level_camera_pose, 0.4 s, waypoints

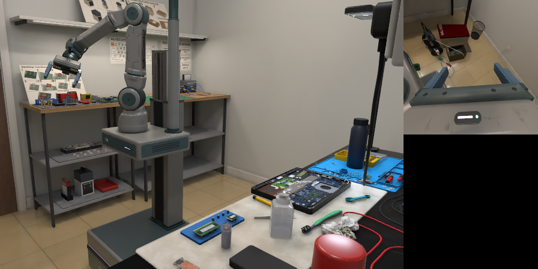R -630 89 1397, -5 67 -74, -93 -31 -22, 110. Base. Camera 409, 1 23 97, 100 -2 0
R342522599495567426407469478110 B500500500

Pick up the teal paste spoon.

B500500608
